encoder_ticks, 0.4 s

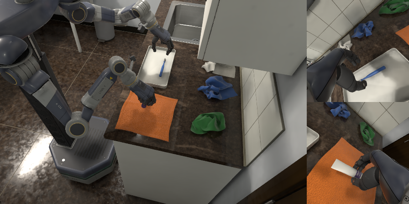R joints 10 42 -47 102 7 -102 43, 507 -51 974, 0 0 -100, 100 -4 0, 19, tips 15 28 125, 24 62 126, 7 63 125, -10 42 56, -22 42 51. L joints 53 64 -60 107 46 -94 33, 516 245 1047, -1 0 -100, -100 -1 1, 53, tips 15 -13 125, 23 -82 126, 6 -81 125, -10 -40 66, -22 -39 59. Torso joints 604. Base. Camera 658 -655 1761, -11 61 -79, 97 23 3
2158,2522,1510,3208,2125,889,2536,19,15,28,125,24,62,126,7,63,125,-10,42,56,-22,42,51,2653,2775,1362,3264,2575,980,2426,53,15,-13,125,23,-82,126,6,-81,125,-10,-40,66,-22,-39,59,604,0,0,2048

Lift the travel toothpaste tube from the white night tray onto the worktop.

2213,2478,1503,3220,2117,926,2495,5,18,43,121,22,52,123,6,58,124,-10,43,56,-21,41,51,2623,2746,1314,3257,2523,1013,2463,39,15,-21,124,23,-75,125,6,-75,124,-10,-41,67,-21,-39,59,604,0,0,2048
